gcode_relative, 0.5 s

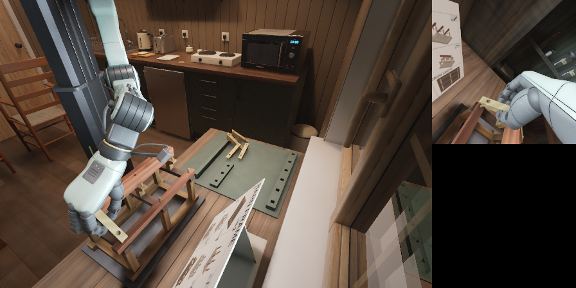R 266 -675 179, -18 5 -98, -48 -87 4, 12, tips 19 40 148, 31 71 150, 8 71 150, -14 45 70. Base. Camera 533 -960 594, -1 82 -57, 100 1 -2

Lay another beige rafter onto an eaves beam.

G91 G1 X-3.1 Y1.1 Z-2.3 A0.0 B0.0 C0.0 S0.3
